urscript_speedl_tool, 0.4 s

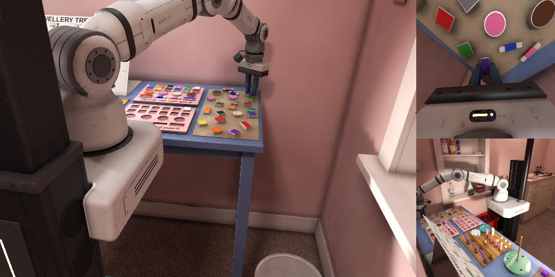R 178 428 1209, 0 100 -1, -72 0 70, 20. Base. Camera 1229, 1 47 88, 100 -2 0

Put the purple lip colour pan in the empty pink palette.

speedl(in_tool([0.003, -0.001, -0.019, 0.00, 0.00, 0.00]), a=5)
rq_move(224)
set_base([0.000, 0.000, 0.000])
